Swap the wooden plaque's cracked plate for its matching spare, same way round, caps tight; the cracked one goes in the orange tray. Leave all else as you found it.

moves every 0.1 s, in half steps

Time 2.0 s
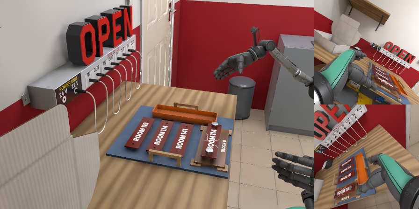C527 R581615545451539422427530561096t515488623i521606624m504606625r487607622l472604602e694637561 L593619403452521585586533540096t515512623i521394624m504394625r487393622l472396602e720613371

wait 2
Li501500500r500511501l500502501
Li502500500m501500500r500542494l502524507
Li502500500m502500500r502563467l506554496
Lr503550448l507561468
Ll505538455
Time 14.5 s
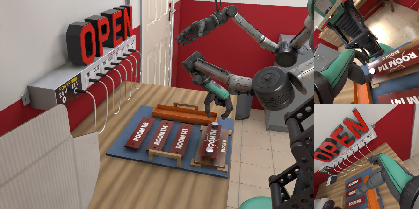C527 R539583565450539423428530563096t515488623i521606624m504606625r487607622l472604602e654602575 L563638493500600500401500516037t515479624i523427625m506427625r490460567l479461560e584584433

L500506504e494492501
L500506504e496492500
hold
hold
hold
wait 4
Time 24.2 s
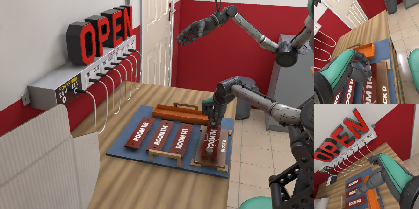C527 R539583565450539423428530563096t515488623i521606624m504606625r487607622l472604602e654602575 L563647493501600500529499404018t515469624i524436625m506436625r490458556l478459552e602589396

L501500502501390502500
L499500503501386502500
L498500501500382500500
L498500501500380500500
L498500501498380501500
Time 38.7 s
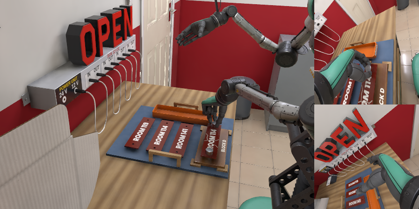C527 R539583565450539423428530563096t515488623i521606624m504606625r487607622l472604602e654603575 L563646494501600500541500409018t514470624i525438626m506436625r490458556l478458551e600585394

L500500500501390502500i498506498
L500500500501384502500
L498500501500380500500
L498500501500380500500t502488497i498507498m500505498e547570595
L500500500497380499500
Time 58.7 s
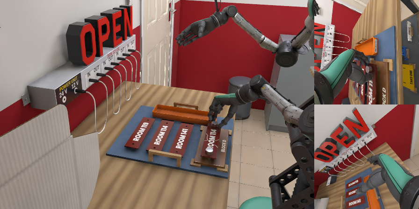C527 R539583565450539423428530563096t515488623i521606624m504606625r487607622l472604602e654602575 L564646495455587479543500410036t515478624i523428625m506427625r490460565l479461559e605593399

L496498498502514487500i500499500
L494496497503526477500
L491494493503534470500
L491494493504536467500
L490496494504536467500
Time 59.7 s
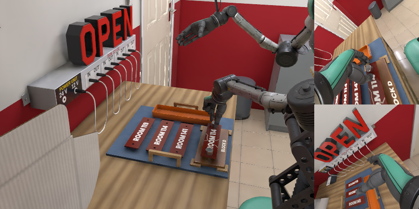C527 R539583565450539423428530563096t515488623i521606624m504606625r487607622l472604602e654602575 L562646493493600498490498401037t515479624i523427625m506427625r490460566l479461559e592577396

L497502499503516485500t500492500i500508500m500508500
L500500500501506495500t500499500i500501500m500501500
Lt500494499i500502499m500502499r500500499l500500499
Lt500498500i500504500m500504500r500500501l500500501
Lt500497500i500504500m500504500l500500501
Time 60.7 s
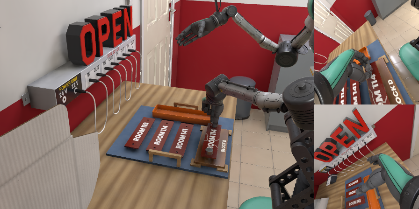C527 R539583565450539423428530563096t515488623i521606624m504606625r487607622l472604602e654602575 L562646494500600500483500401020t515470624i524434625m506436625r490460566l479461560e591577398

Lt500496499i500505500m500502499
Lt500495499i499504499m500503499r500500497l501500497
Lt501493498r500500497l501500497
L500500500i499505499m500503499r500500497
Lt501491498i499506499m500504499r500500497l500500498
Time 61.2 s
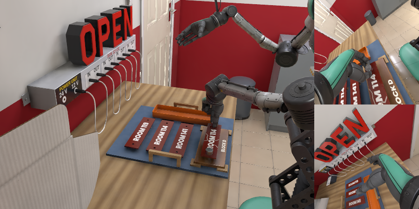C527 R539583565450539423428530563096t515488623i521606624m504606625r487607622l472604602e654602575 L562646494500600500483500401019t515470624i524435625m506437625r490460561l479461555e591577398

Lt501492498r500500497l500500498
L500500500500502500500l500499498
L503500501500516500500r500499498l500499498
L503500501500532500500
L503500501500550500500
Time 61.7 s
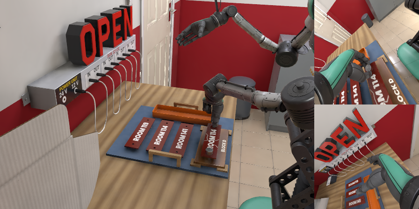C527 R539583565450539423428530563096t515488623i521606624m504606625r487607622l472604602e654602575 L562646494499600500473500404018t515470624i524436626m506437625r490460558l479460552e590578399

L500500500497560499500r500499499l500499499
L500500500497556499500
L502500499500540500500
L502500499500500500500r499499499l500499499
L502500499500458500500e511494468
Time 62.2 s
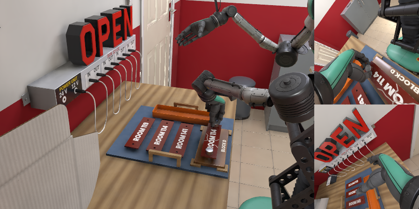C527 R539583565450539423428531563096t515488623i521606624m504606625r487607622l472604602e654602575 L562646494500600500442500419018t515470624i523436626m506438625r490459557l478459551e586579407

L501500497500424500500
L501498497501406502500t502489497i499506498r500498499
L502498499503396501500t502488497i499507498m500505498e549518446
L504498502504394500500t502487497e574554464
L504498502503392501500e591584486
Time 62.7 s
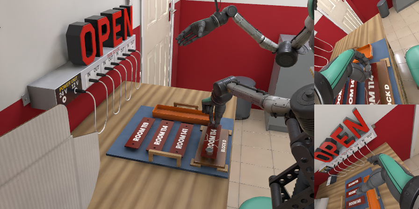C527 R539583565450539423428531563096t515488623i521606624m504606625r487607622l472604602e654602575 L563646494500600499517499401018t515470624i524436626m506438625r490457556l478458550e597582394

L503498501501390502500
L501498502501388502500
L499498503501388502500
L499498503501388502500
L501498502501388502500
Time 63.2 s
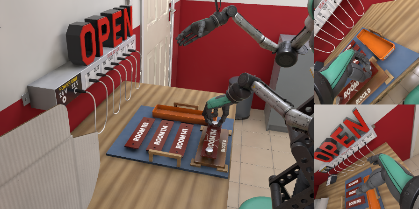C527 R539583565450539423428530563096t515488623i521606624m504606625r487607622l472604602e654603575 L563646494501600500590500457018t515470624i524436626m506437625r490457556l478458550e614601403

L501498502499388503500
L499498503498388501500
L499496503498402501500e522528608
L501498502498420501500e502510582
L500498500498452501500
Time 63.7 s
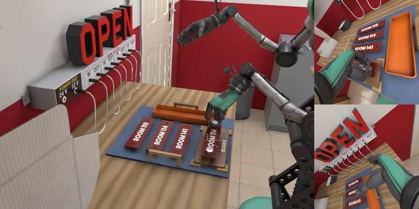C527 R539583565449539423428530563096t515488623i521606624m504606625r487607622l472604602e654602575 L563646494500600500591500542018t515469624i524436626m506437625r490457556l478458550e622611428

L500498500500478500500
hold
L500498500t502491497i499506498m500503499
Lt501492497
hold
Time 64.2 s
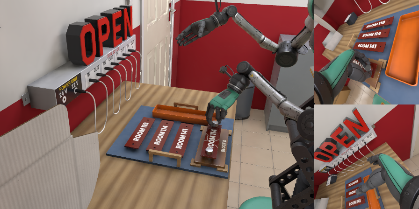C527 R539583565450539423428530563096t515488623i521606624m504606625r487607622l472604602e654602575 L563646494500600500586500551018t515470624i524436625m506437625r490457556l478458550e622611430

Lt501491498
L498498501
hold
hold
hold
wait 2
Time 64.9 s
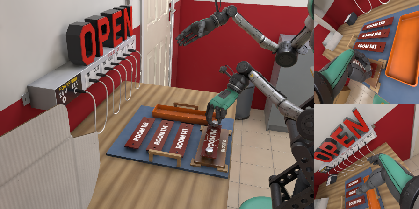C527 R539583565450539423428530563096t515488623i521606624m504606625r487607622l472604602e654602575 L563646494500600500586500551018t515470624i524437625m506437625r490457556l478458550e622611431

L498496501
L498494501
L500494500
L500494500
hold
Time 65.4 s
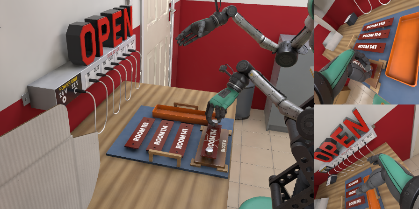C527 R539583565450539423428530563096t515488623i521606624m504606625r487607622l472604602e654602575 L562645494500600500586500551018t515470624i524436625m506437625r490457556l478458550e621611431

hold
hold
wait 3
L503486501500506500500
L505474504498514501500
L511470515498536501500
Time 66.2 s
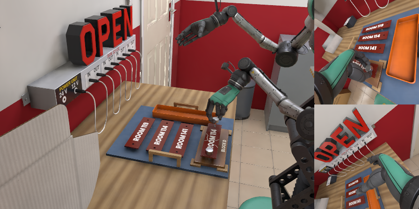C527 R539583565450539423428530563096t515488623i521606624m504606625r487607622l472604602e654602575 L563641495499600500590501545018t515470624i524436625m506437625r490457556l478458550e621610430

L517478525500560500500
L521486527500576500500e482488441
L521494527500578500500t502490497e478482439
L520500526500578500500t502489497i499506498e476478440
L520500526502578499500t502487496i499507498m500504499
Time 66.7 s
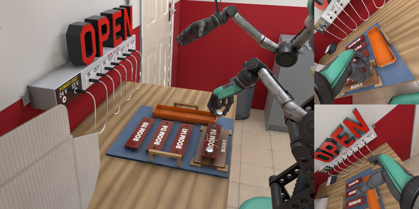C527 R539583565450539423428530563096t515488623i521606624m504606625r487607622l472604602e654602575 L568639501499600499598501481018t516470624i524436625m506437625r490457556l478458550e616607417

L519500524501580497500t502487496i499508498
L516498523500580500500
L516500523500578500500
L516500523502578499500m500505498
L516502523502578499500
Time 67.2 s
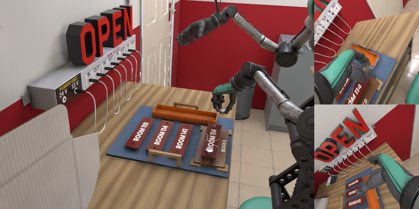C527 R539583565450539423428530563096t515488623i521606624m504606625r487607622l472604602e654602575 L572639508499600499563500422017t516469624i524436626m506437625r490457556l478458550e609600407

L516504523502578499500
L516510523500578500500
L514514524499578498500
L513522522501578497500
L511528519502576499500
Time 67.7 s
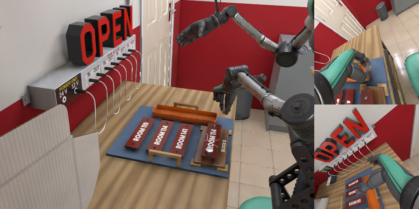C527 R539583565450539423428530563096t515488623i521606624m504606625r487607622l472604602e654602575 L576643513500600499500499400017t516469624i524436626m506437625r490457556l478458550e597592408

L508540514502562499500
L506548510500544500500
L505548504500522500500
L503540501500508500500
L502528499t500491498m500504499
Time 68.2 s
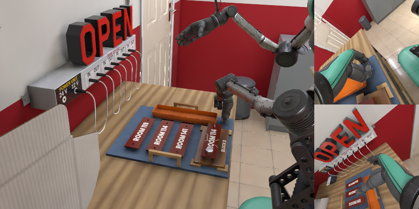C527 R539583565450539423428530563096t515488623i521606624m504606625r487607622l472604602e654602575 L578654515500600500473499404017t516469624i524436626m506437625r490457556l478458550e595592415

L500518500t500493498i498507498m500502499
L500508500500500500500
L500504500t501494499i499504499
L500502500t500497499i500501499m500501500
Lt500499500i501499500m500499501
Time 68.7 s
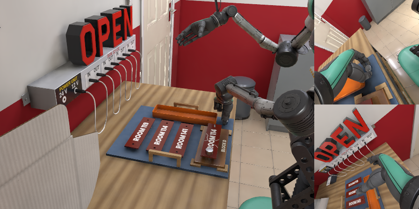C527 R539583565450539423428530563096t515488623i521606624m504606625r487607622l472604602e654602575 L578656515500600500473500404019t515471624i524436625m506437625r490457556l478458550e595593415

Lt500501500i501498500m500498501
Lt500501500i500498500m500497500
Lt500502500i500497500m500497500
Lt500505500i500494500m500494500r500501501l500501501
Lt500507500i500493500m500493500r500501502l501503503
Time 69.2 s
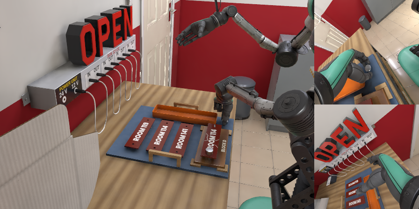C527 R539583565450539423428530563096t515488623i521606624m504606625r487607622l472604602e654602575 L578656515500600500473500404029t515475624i524430625m506431626r490457556l478459551e595593415

Lr500502506l500501504
Lm500497500r500501504l501502504
L500498500r500501507l501501505
L500488500r500501505
L500472500r500501503l500499503
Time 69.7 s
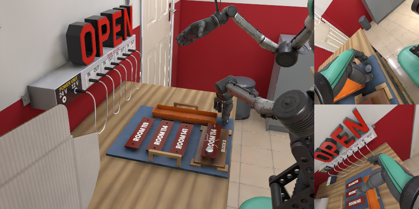C527 R539583565450539423428530563096t515488623i521606624m504606625r487607622l472604602e654602575 L578655515500600500473500404037t515479624i524427625m506427625r490460565l479461558e595593415

L499452498500506500500r500500502l500500502
L497436495500514500500r500500501
L489432477500526500500
L478436450500536500500
L467456424499546498500
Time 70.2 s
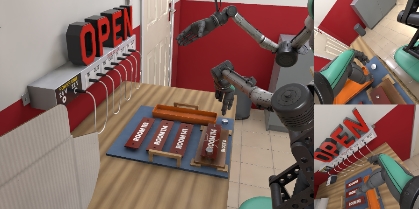C527 R539583565450539423428531563096t515488623i521606624m504606625r487607622l472604602e654602575 L575640508499600500454500411037t515479624i524427625m506427626r490460566l479461559e591587412

L460480408499554498500
L456496401499560498500
L455502399497562499500
L455502399497562499500
L456502398497562499500
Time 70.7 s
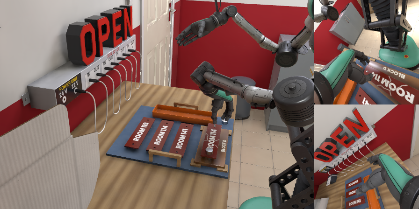C527 R539583565450539423428530563096t515488623i521606624m504606625r487607622l472604602e654602575 L564638483499600500416499446037t515479624i524427625m506427626r490460566l479461559e588581406

L457502400497560499500
L460502405497554499500
L463502413497546499500e489476493
L466502423497538499500e490478492
L470502434497530499500
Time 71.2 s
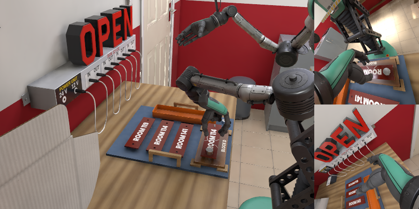C527 R539583565450539423428530563096t515488623i521606624m504606625r487607622l472604602e654602575 L555639462500600500401500485037t515479624i524427625m506427626r490460566l479461559e585575404

L475502442500524500500
L479500452500516500500
L484500461498510501500
L487500470498506501500
L492500479
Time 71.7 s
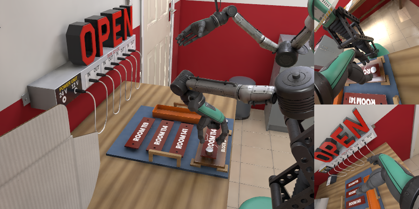C527 R539583565450539423428530563096t515488623i521606624m504606625r487607622l472604602e654602575 L550639451500600500400500496037t515479624i524427625m506427626r490460566l479461559e585573402

L496500489
hold
hold
L500500500
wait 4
L501512502
L504524502t500498500i499502500m500503500
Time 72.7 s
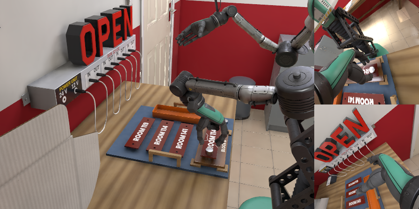C527 R539583565450539423428530563096t515488623i521606624m504606625r487607622l472604602e654602575 L550640450499600500400499496037t515479624i524427625m506427626r490460566l479461559e585573401

L505532504499500498500t500492500i499508500m500509500
L504530502t500498500i500503500m500502500
L501526502t500491498i500504499m500504498r500500499l500499499
L500518500t500499500i500502500m500503500r500500501l500499500
L500510500t500497500i500504500m500504500r500500501
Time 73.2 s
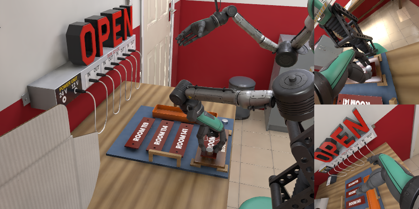C527 R539583565450539423428530563096t515488623i521606624m504606625r487607622l472604602e654602575 L550647451500600500400500496024t515472624i524433625m506434625r490460566l478461559e585575404

Lt500504501m500504501
Li500504500
Lt501489497i499504499m500505498r500500498l501500499
Lt502476493i499509497m500510495r500500497l500500497
Lt503469488i498513495m499513493r500500497l501500497
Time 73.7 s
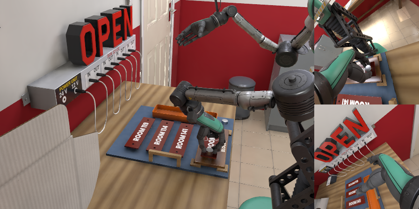C527 R539583565450539423428530563096t515488623i521606624m504606625r487607622l472604602e654602575 L550647451500600500400500496017t515470624i524437625m506438625r490460564l479460557e585576404

Lt503472489r500500497
L500498500500490500500t503472489i498514495m499514494r500500497l501499498
L500498500500474500500r500500497l500500498
L502498499500452500500t503474490m500512495r500500497l500500498
L502498499501434502500t503475491i498512496m501511495r500500497l500500498e521496457
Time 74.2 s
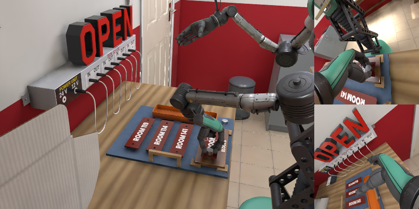C527 R539583565450539423428531563096t515488623i521606624m504606625r487607622l472604602e654602575 L550647451500600499404500473016t514470624i524438625m505440624r490460560l479460554e587576402

L500500500501434502500t502483495i498508497m501507497l500499498
L500500500502448499500t503484495r500499497l500499498
L502498499502468499500i498508498l500499498
L502500499500486500500t502487496i499506498m500505498
Lt502486496r499499499l500499499
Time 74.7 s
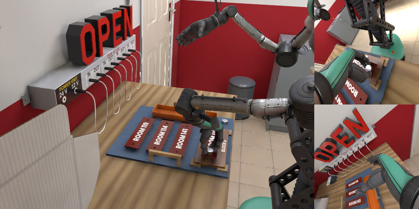C527 R539583565450539423428531563096t515488623i521606624m504606625r487607622l472604602e654602575 L550647451501600500417500444017t515470624i524437625m506439625r490459557l478459551e591575395

Lt503484496i498507498m500506498
Lt502486496r500498499
Lt503485496
L500500500500492500500
L500500500500468500500t503484495
L502500499501442502500t502485496i499507498
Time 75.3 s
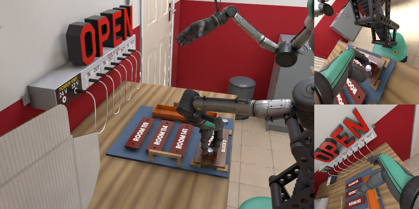C527 R539583565450539423428531563096t515488623i521606624m504606625r487607622l472604602e654602575 L550647451500600499426500433017t515470624i523437625m506439625r490457556l478458551e593575393

L501500497501414502500
L501500497501396502500
L501500497500386500500e555460428
L501500497503390501500
L499500498503404501500t502487496m500506498
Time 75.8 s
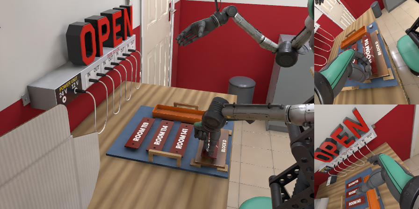C527 R539583565450539423428531563096t515488623i521606624m504606625r487607622l472604602e654603575 L551647451500600499506499400017t515470624i524437625m506438625r490457556l478458551e605568377

L500500500501416502500
L502500499501424502500
L503500501503428501500e525492483
L504500502502430499500e532516491
L502500503502426499500e538540498
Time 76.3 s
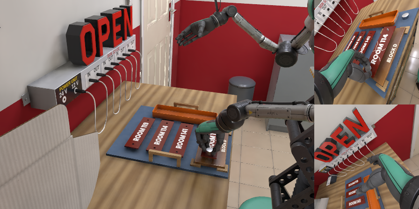C527 R539583565450539423428530563096t515488623i521606624m504606625r487607622l472604602e654602575 L551647451501600500566499425018t515471624i523437625m506438625r490457556l478458551e612565371

L502500503500414500500e549568508
L502500503500400500500
L501500502500390500500
L501500502498384501500
L501500502498384501500
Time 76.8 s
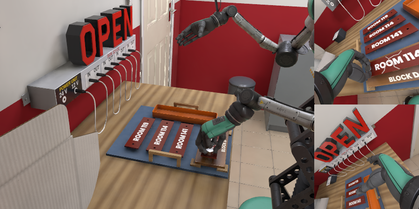C527 R539583565450539423428530563096t515488623i521606624m504606625r487607622l472604602e654602575 L550647451500600500600500505018t514471624i523438625m506438625r490457556l478458551e623586379

L501500502498386501500
L501500502499402498500
L502500503499422498500t505487496i499505498e492554586
L502500503499452498500
hold
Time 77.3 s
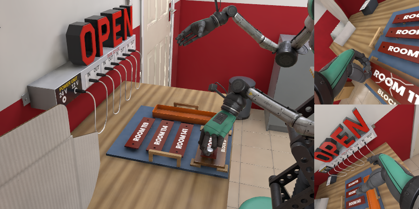C527 R539583565450539423428530563096t515488623i521606624m504606625r487607622l472604602e654602575 L550647451499600501575500566018t516470624i524437625m506438626r490457556l478458551e624603400

hold
hold
Lt502488497i499507498
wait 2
L501498502t501494498i499504499m500504498
L498496501499506498500t501500500i499500500m500501500
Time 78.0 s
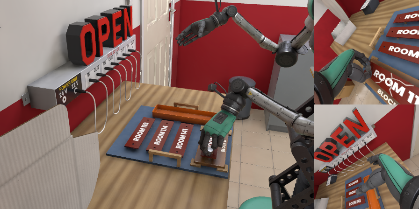C527 R539583565450539423428530563096t515488623i521606624m504606625r487607622l472604602e654602575 L550647451500600500575500566019t516471624i524436625m506438626r490457556l478458551e624603401

L498496501499528498500t500501500i500499500m500499500
L498496501500556500500t500501500i500498500m500498500
L502498499500586500500t500501500i500498500m500498500e505436409
L502498499500606500500t500502500i500497500m500498500
L502500499500616500500t500506500i500495500m500492499r500501504l500502503
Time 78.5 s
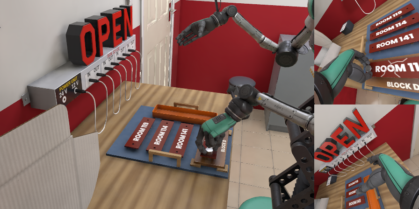C527 R539583565450539423428530563096t515488623i521606624m504606625r487607622l472604602e654602575 L550646451500600499600500506025t516473624i523433625m506434626r490457556l478458551e624592385

L502500499502616499500t499505500m500493499l500501503
L502498499502606499500i500497500r500503504l501502506
L500496500502596499500m500499500r500501505l500501503
L496498498502586499500r500501505l500500503e458428480
L495498496500580500500l500500502
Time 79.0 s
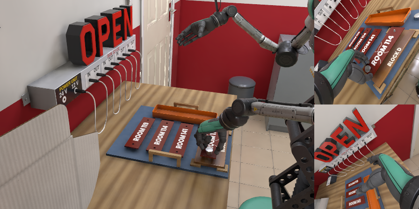C527 R539583565449539423428530563096t515488623i521606624m504606625r487607622l472604602e654602575 L551646451501600499569499427034t515478624i523429625m506428625r490460564l478460557e616569372

L495498496500574500500
L498500497500574500500r500500502l501501502
L499500498502580499500
L500500500502588499500
L500498504502598499500
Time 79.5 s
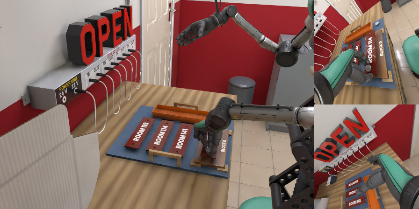C527 R539583565450539423428530563096t515488623i521606624m504606625r487607622l472604602e654602575 L551646450500600500505500400034t515478624i523429625m506428625r490460566l479461559e609569375

L500500504499608498500
L502500503499616498500
L502500503499618498500
L501500502499618498500t500495500i500504500m500505500
L501500502498620501500t500493500i500506500m500507500
